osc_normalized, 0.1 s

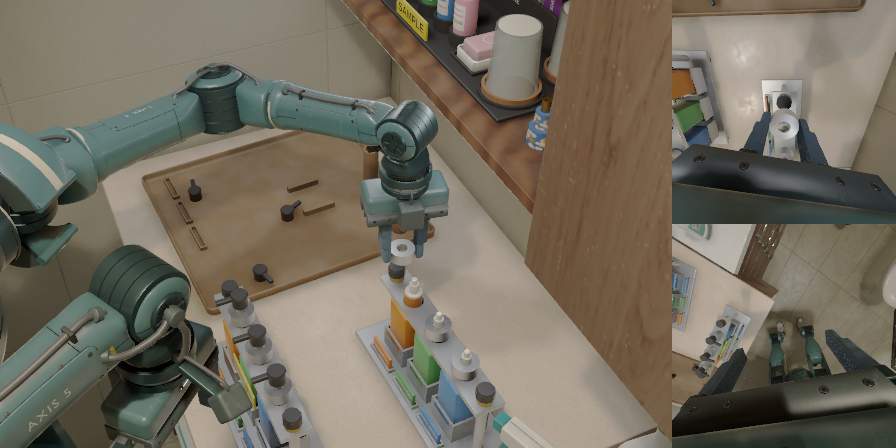R 416 -9 353, 0 0 -100, 0 -100 0, 110. L 468 478 189, 0 0 -100, 83 56 0, 36. Base. Camera 750 -380 1063, -30 67 -67, 92 39 -2

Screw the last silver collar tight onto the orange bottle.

[0.000, 0.000, 0.000, 0.000, 0.000, 0.000, -1.00, 0.051, -0.042, -0.007, 0.003, -0.003, 0.096, 0.51, 0.000, 0.000, 0.000]
